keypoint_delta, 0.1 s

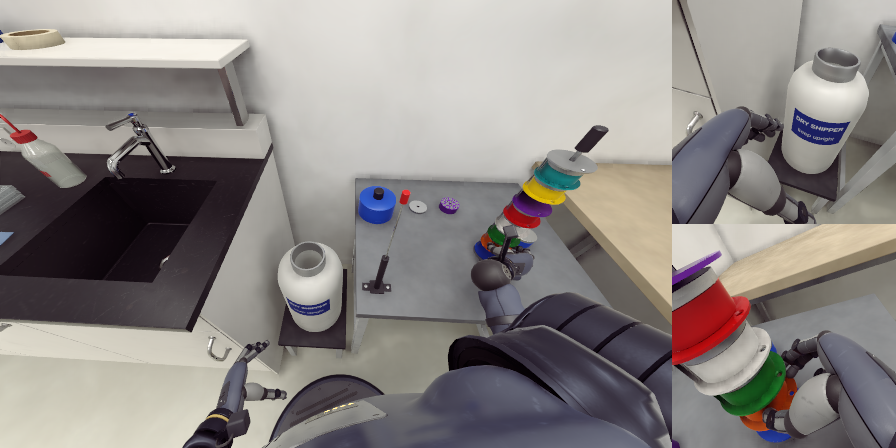R 487 540 378, 22 53 82, 96 0 -26, 45, tips 15 17 125, 24 76 126, 6 76 125, -10 40 66, -21 39 59. L -151 625 91, 55 77 33, 52 0 -85, 96, tips 15 12 123, 21 -106 124, 4 -106 125, -13 -107 122, -28 -104 102. Base. Head -21 49. Camera 1057, 0 75 66, 100 0 0

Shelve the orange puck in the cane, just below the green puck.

R498500493504500499496500501t500501500i500500500m500500500r500500500l500500500 L500500500 B500500500
